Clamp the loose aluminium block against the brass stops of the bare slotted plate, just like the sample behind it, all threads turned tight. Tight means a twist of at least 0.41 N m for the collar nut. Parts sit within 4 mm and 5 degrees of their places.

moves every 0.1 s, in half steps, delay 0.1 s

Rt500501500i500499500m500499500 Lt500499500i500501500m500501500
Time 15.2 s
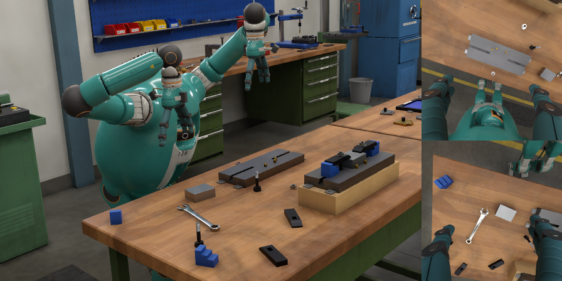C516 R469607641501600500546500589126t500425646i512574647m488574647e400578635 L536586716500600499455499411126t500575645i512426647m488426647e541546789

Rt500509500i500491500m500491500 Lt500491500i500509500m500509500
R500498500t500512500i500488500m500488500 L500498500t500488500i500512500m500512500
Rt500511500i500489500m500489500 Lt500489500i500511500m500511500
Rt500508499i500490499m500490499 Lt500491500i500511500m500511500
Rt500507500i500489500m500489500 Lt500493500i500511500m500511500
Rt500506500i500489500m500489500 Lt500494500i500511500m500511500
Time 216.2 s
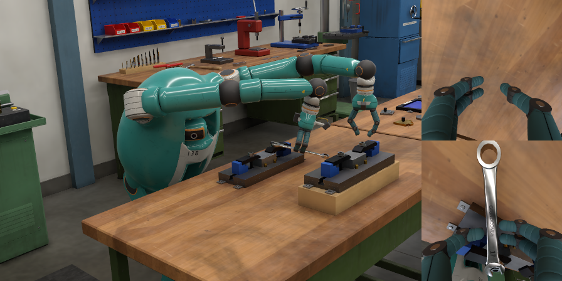C516 R570648716473596505490503401019t500481630i512517631m488517630e512592707 L637643745500600500406500535028t500523645i512478646m488478647e592586805

Rt500503500i500495500m500495500
Rt500504500i500498500m500495500
Rt500504500i500501500m500495500
Rt500504500m500501500
Rt500502498i500497499m500498499
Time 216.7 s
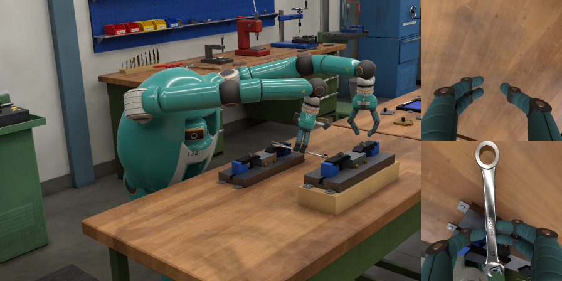C516 R570648715473596505490503401014t500484630i512515631m488514631e512592707 L637643745500600500406500535028t500523645i512478646m488478647e592586805

Rm500497498
Rt500502498i500495499m500495498
hold
hold
R502500502500500498500
R502498500498500494500
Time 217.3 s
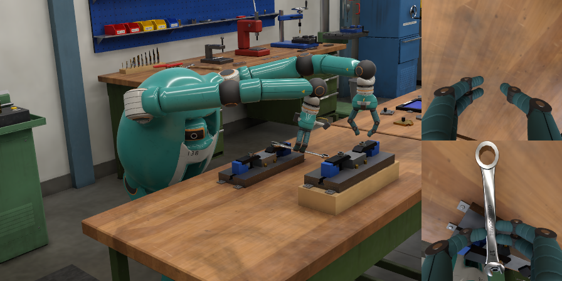C516 R570648716474596505490502401012t500484629i512513631m488513631e512592706 L637643745500600500406500535028t500523645i512478646m488478647e592586805

R502494500497500488500
R502488500497500484500
R502484500497500480500t500504498i500496498m500495498
R502484500497500480500e477450458 Le498500500
R502484498497500480500t500505497i500495498m500494498
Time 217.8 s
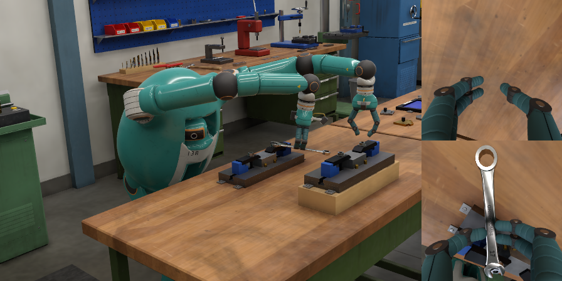C516 R571645716489599502491501400012t500484630i512513631m488513631e507581694 L637643745500600500406500535028t500523645i512478646m488478647e592586805

R502486498497500482500t500506496m500494497
R500490500497500488500t500507496i500495497m500493497
R500492500499500492500t500508496i500494497
hold
R500498500t500509495i500493497m500492496
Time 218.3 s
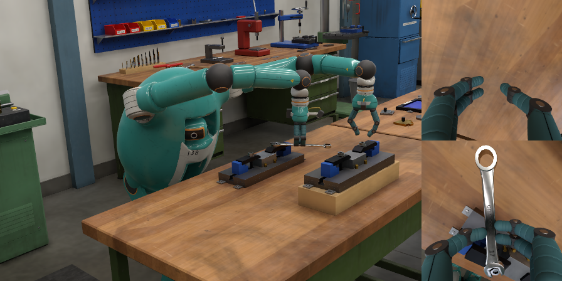C516 R571643716498600501491500400012t500484630i512512631m488512631e503575689 L637643745500600500406500535028t500523645i512478646m488478647e592586805

hold
Rt500511494i500492496m500491496
hold
hold
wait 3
R497500490500514500500
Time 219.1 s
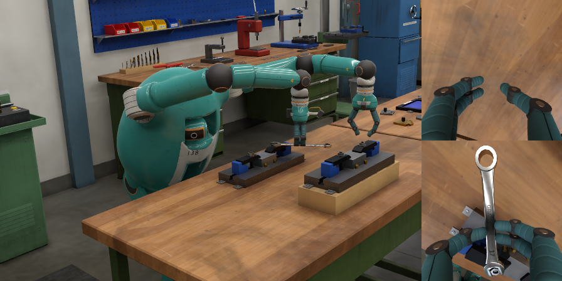C516 R571643716498600501491500400011t500484631i512512631m488512631e504575689 L637643745500600500406500535028t500523645i512478646m488478647e592586805

R497500482500524500500
R497498486500518500500
R499498492
hold
hold
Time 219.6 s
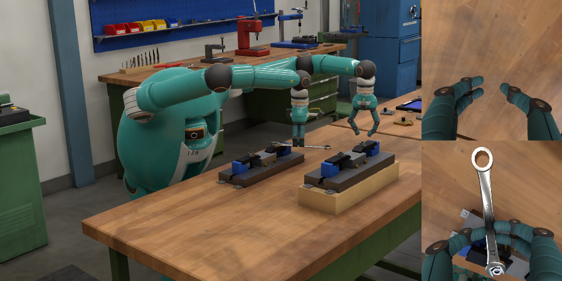C516 R571643714498600501480501402011t500483632i512511631m488512632e503575688 L637643746500600500406500535028t500523645i512478646m488478647e592586805

R499498492498506500500
R499498488498508500500
hold
hold
hold
R500498502500490500500t500511492
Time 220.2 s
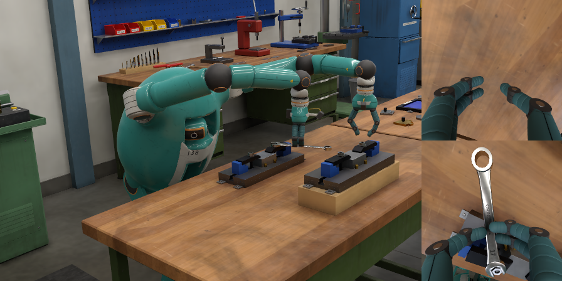C516 R571643714498600501478500403008t500483632i512504627m488512632e503575687 L637643746500600500406500535028t500523645i512478646m488478647e592586805

R503498510500480500500
R501500510500484502500m500491494
R500502504500494506500t500512493i500498500m500488494
R500506500503498512500
R500510498505498518500t500511494
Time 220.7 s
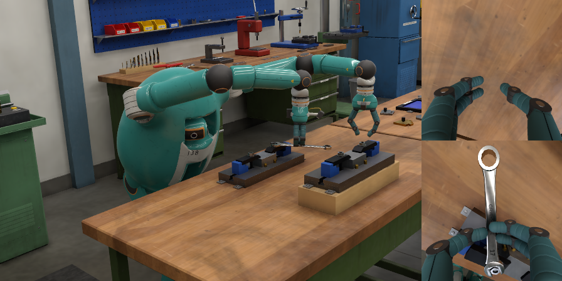C516 R571644715493600501488500401006t500486631i512503627m488514632e505577690 L637643745500600500406500535028t500523645i512478646m488478647e592586805

R500512496505500520500
R498512496503500520500
R498508496503498516500
R498504496503498510500
R498500496500500504500
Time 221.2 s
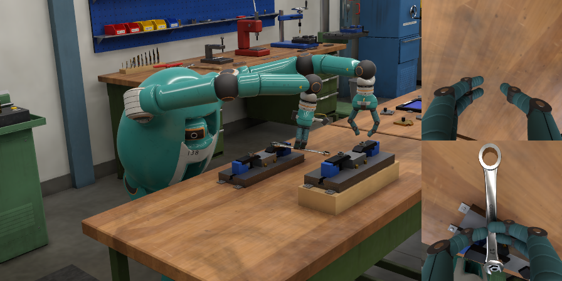C516 R571646715478598505489502401005t500486631i512503627m488514633e510586700 L637643746500600500406500535028t500523645i512478646m488478647e592586805

hold
hold
R498500498t500508495m500490495
Rt500503498m500496498
Rt500499500i500501500m500501500
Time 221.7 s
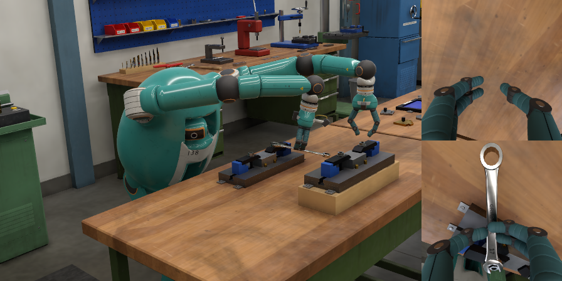C516 R571646715477597505489502401005t500486631i512503627m488514633e510587700 L637643745500600500406500535028t500523645i512478646m488478647e592586805

Rt500498500i500502500m500502500
Rt500496500i500504500m500504500
Rt500495499i500505500m500506500
Rt500490499i500515502m500509499
Rt500494499i500515503m500506499
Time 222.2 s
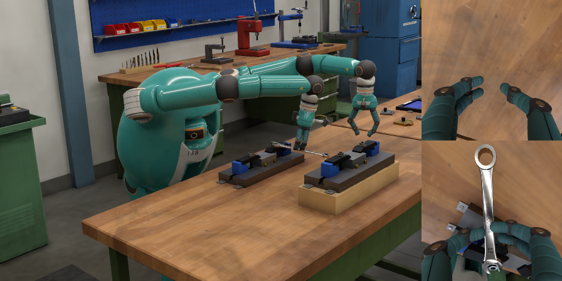C516 R570646714478597505489502401017t500479630i512509627m488519632e510587700 L637643745500600500406500535028t500523645i512478646m488478647e592586805

Rt500497499i500513503
Rm500501499
Rm500500499
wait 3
R500504502
R502508504
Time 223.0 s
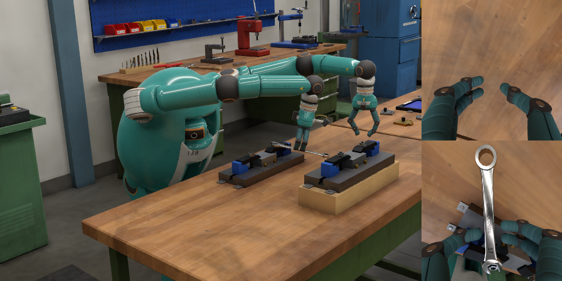C516 R570646714478597505489502401028t500476629i512521630m488522631e510587700 L637643745500600500406500535028t500523645i512478646m488478647e592586805

R500508504
R500506504
R500504502
R500502502500500502500
hold
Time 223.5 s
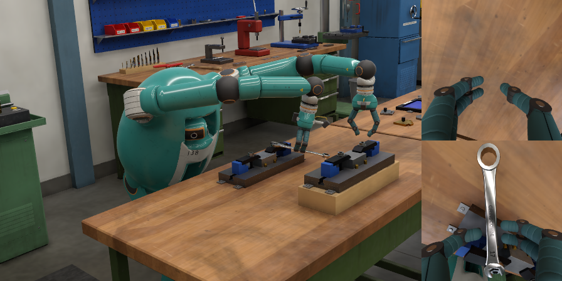C516 R571648715477597505489502401028t500476629i512521630m488522631e510588701 L637643745500600500406500535028t500523645i512478646m488478647e592586805

hold
Rt500505500i500496500m500496500
Rt500506500i500495500m500495500
Rm500495500
Rt500503500i500495500m500495500
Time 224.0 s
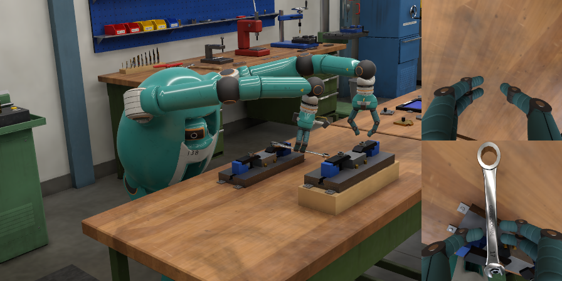C516 R571648715477597505489502401021t500481629i512518630m488519631e510588701 L637643745500600500406500535028t500523645i512478646m488478647e592586805

Rt500502500i500495500m500495500
Rt500502500m500495500
Rt500503500i500500501m500495500
Rt500504500i500501500m500499500
Rt500500499i500499500
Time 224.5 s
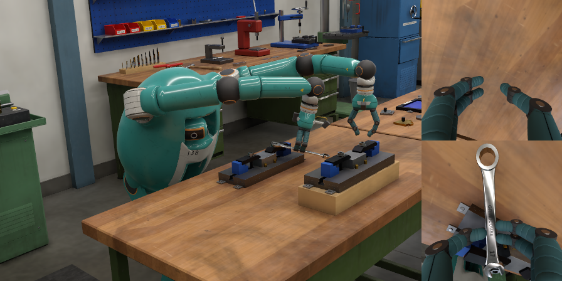C516 R571648715477597505489502401013t500485630i512514631m488514631e510588701 L637643745500600500406500535028t500523645i512478646m488478647e592586805

Rt500502498i500497499m500496498
R500502500t500501498
Rt500502499i500497499m500495498
Rt500503499i500497499
Rt500504498
Ri500496498
Rt500505498m500495498
R500498500500500496500
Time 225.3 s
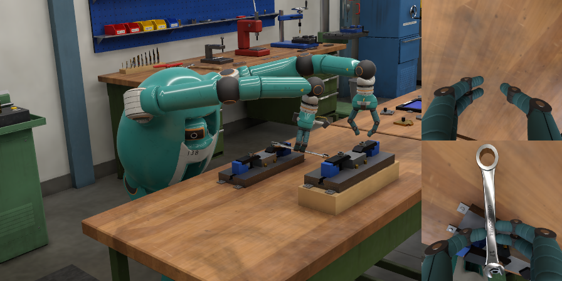C516 R571648715477597505489502401012t500484629i512513631m488513631e510588701 L637643745500600500406500535028t500523645i512478646m488478647e592586805

R500496500499500492500
R502490500497500486500t500507496i500494497m500493497
R502486500495500482500
R502482498495500480500
R500482500497500480500t500509495i500493497m500492496e474454466
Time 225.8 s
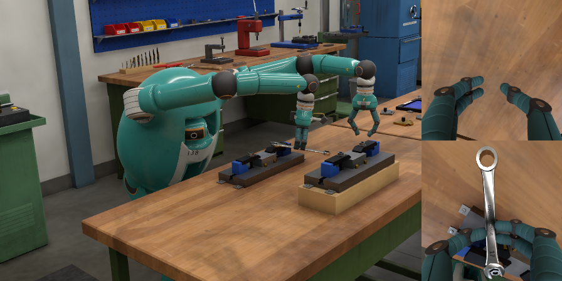C516 R571645715491600501489500401012t500484630i512513631m488513631e506580692 L637643745500600500406500535028t500523645i512478646m488478647e592586805

R500478500499500482500
R500476500499500488500
R500472500500500494500
R500476500
R500480498
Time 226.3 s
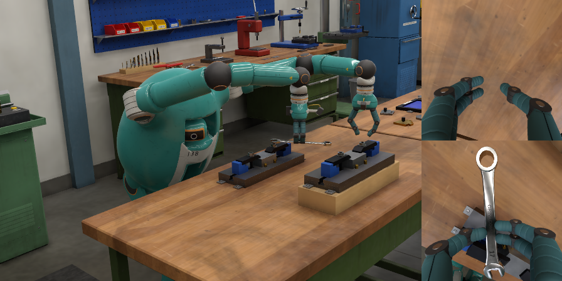C516 R571639715499600501489501401012t500484630i512513631m488513631e502573688 L637643745500600500406500535028t500523645i512478646m488478647e592587805

R500486500500500500500t500510494i500492496m500491496
hold
R500498500
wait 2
R500496500
R496492496
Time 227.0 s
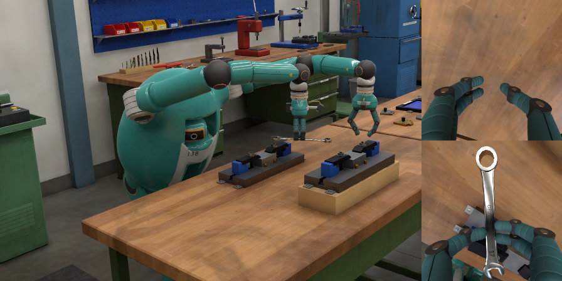C516 R571637715499600501489501401012t500484630i512512631m488512631e502572688 L637643745500600500406500535028t500523645i512478646m488478647e592587805

R483490481500506500500
R465492458500512498500
R443496432500518498500e445468428
R426498413500522498500e428464417
R417498404500524498500e416468414
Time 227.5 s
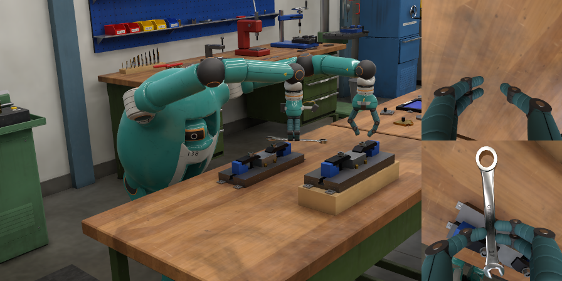C516 R562636704500600500479501402011t500484630i512512631m488512631e491566674 L637643745500600500406500535028t500523645i512478646m488478647e592587805

R413500402500524498500e410476418
R413500400500526500500e405482426
R413500404502526500500e405488436
R415498402500524498500e400492443
R415498402500524498500e400496451
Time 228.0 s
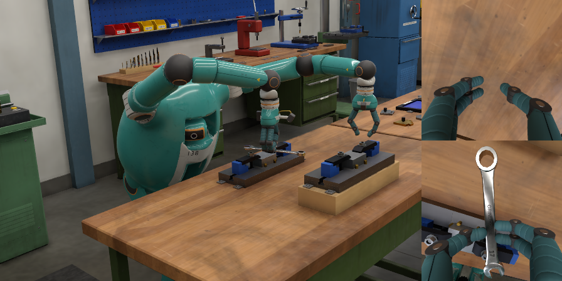C516 R540636678503600501457502410011t500484630i512512631m488512631e466561655 L637643745500600500406500535028t500523645i512478646m488478647e592587805

R413502402500526500500e401502459
R413506400500526500500e399506465
R413518402498526500500e406518469
R413528402498524500500e408522474
R413540402498524500500e414526480
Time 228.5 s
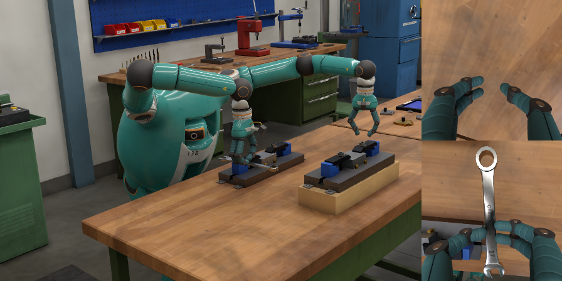C516 R515640648504600499435502424011t500484630i512512631m488512631e439564645 L637643745500600500406500535028t500523645i512478646m488478647e592587805

R413544404500526498500e419528486
R413546402498526498500e423530489
R415546404498524500500e433532493
R417544406498524500500e442530496
R422542413498522498500e452524499
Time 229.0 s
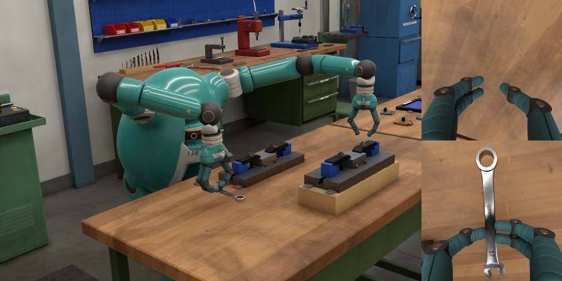C516 R494651624505600498421503439011t500484630i512512631m488512631e420573642 L637643745500600500406500535028t500523645i512478646m488478647e592587805

R441530434498518498500
R463518458498512500500
R485508481
R496502494t500511493i500493497m500492496
hold
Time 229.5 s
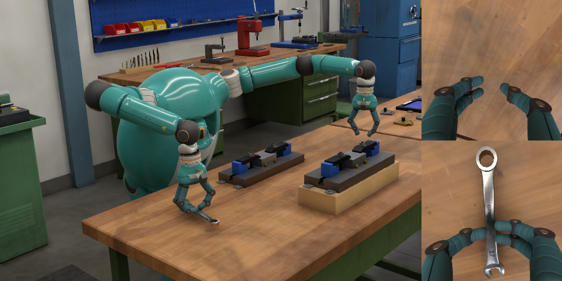C516 R483657611506600496414503448011t500484630i512512631m488512631e415575642 L637643745500600500406500535028t500523645i512478646m488478647e592587805

hold
R500506500
R500512500
R500516500
R500516500
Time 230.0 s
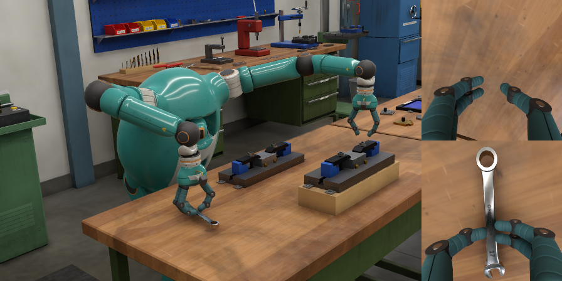C516 R483659611506600496414503448011t500484630i512512631m488513632e415576642 L637643745500600500406500535028t500523645i512478646m488478647e592587805

R500512500502500500500
R500506500
R500502500500500500500
hold
hold
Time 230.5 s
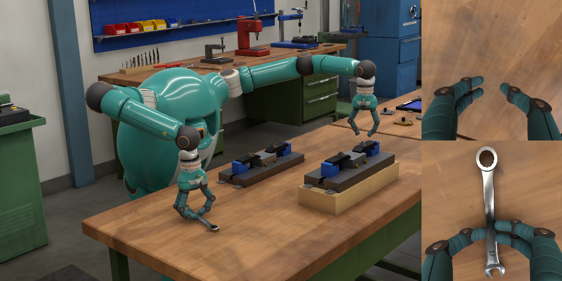C516 R483661611506600496414503448011t500484630i512512631m488513632e416577641 L637643745500600500406500535028t500523645i512478646m488478647e592587805

hold
Rt500505497i500496498m500496498
Rt500499500i500499500m500499500
R500498500t500498500i500502500m500502500
R500494500t500497500i500503500m500503500
R502482500504500506500t500496500i500506500m500506500
R502468500507500512500t500489499i500513499m500513499
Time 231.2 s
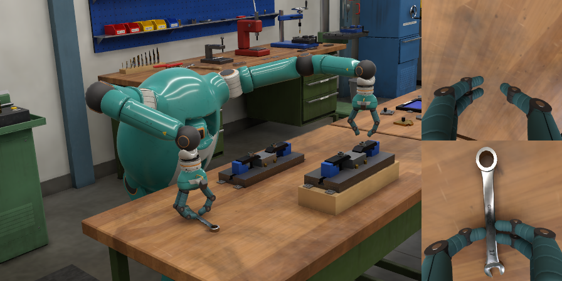C516 R483660611505600497414503449015t500482630i512514631m488514632e417576641 L637643745500600500406500535028t500523645i512478646m488478647e592587805

R504442500505500510500t500486499i500516499m500516499
R502418500
R498404500t500494500e491470513
R500402500
R502402500
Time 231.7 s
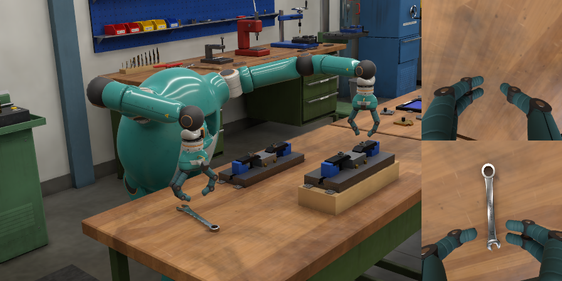C516 R483638611500600499414500448046t500468630i512531631m488531631e417570643 L637643745500600500406500535028t500523645i512478646m488478647e592587805

R500410500
R500432500
R500456500
R502480500
hold
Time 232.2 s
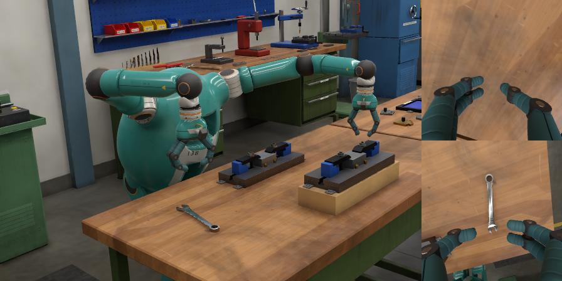C516 R483622611500600499414500448046t500468630i512531631m488531631e417567645 L637643745500600500406500535028t500523645i512478646m488478647e592587805

hold
hold
hold
hold
hold
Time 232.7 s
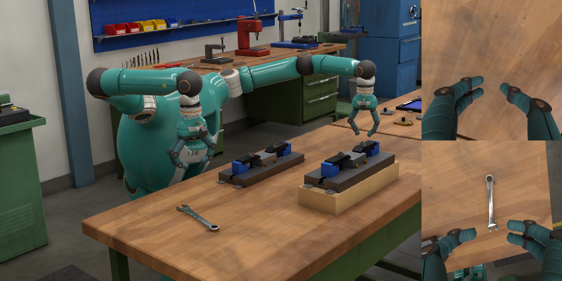C516 R484622611500600499414500448046t500468630i512531631m488531631e417567645 L637643745500600500406500535028t500523645i512478646m488478647e592587805

hold
hold
hold
